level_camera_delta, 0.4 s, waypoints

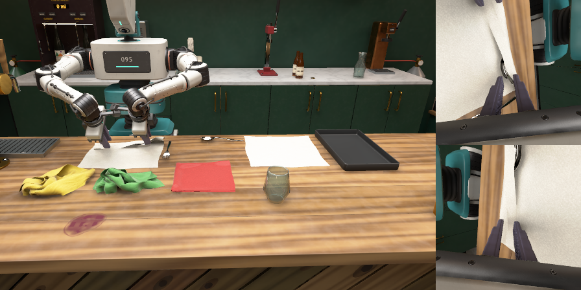R -438 507 1171, -3 78 62, 3 62 -78, 22. L -278 493 1180, -2 79 62, -3 -62 79, 22. Base. Camera 1463, 0 40 91, 100 -1 0

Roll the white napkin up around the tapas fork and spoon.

R502483479494500499503 L501486479493499500503 B500500500
